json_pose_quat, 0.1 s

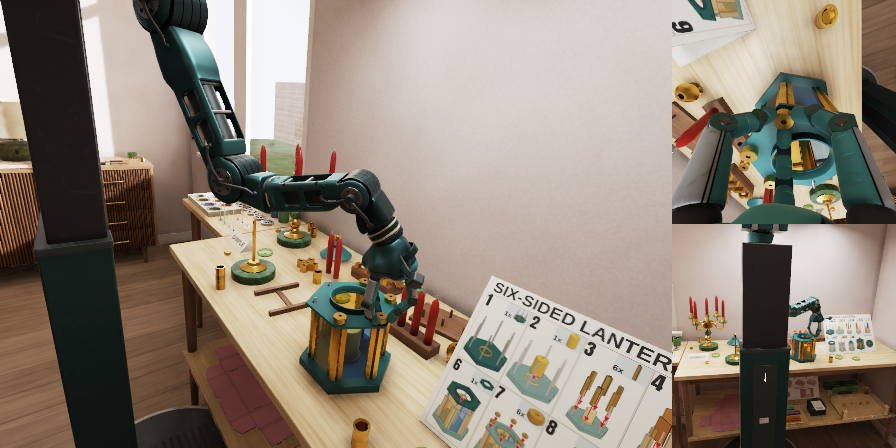R 335 -418 172, 0 0 -100, -67 74 0, 19, tips 0 -18 152, 15 9 151, -15 9 152. Base. Camera -101 -814 544, 58 75 -33, 81 -58 9
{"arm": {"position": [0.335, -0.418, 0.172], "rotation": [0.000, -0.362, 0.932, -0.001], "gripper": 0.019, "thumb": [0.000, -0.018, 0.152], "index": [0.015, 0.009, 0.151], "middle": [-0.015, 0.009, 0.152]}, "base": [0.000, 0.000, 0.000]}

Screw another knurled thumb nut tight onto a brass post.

{"arm": {"position": [0.335, -0.418, 0.175], "rotation": [0.000, -0.414, 0.910, -0.001], "thumb": [0.000, -0.019, 0.152], "index": [0.016, 0.009, 0.151], "middle": [-0.016, 0.009, 0.152]}}
